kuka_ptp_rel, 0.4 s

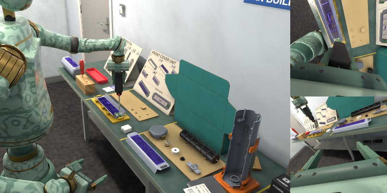R joints -33 33 2 102 -62 47 -116, 295 -255 74, 66 71 -25, 68 -71 -20, 110. L joints 61 42 -56 99 112 -127 -12, 482 247 217, 0 0 -100, 97 -23 0, 42. Torso joints 374. Base. Camera 279 -1115 814, 22 87 -44, 97 -24 2

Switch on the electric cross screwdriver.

L: PTP_REL {A1 -1.77, A2 -0.27, A3 0.43, A4 -0.67, A5 -2.46, A6 1.59, A7 -1.34}
L: GRIP(31.7)
